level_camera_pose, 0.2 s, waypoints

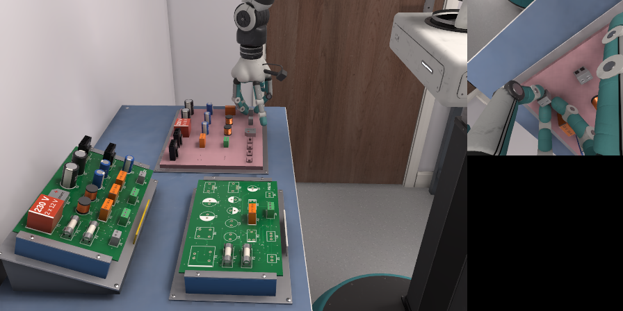R 42 496 1100, 0 100 0, -100 0 5, 17, tips 0 -16 147, 107 -35 134, 10 14 147, -10 13 147, -113 -37 129. Base. Camera 516, -1 51 86, 100 1 0
R511624525500600500400500505017t500500500i500500500m500500500r500500500l500500500 B500500500

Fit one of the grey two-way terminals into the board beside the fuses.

R511624525500600500400500505000t500505500i505498495m498497500r504495500
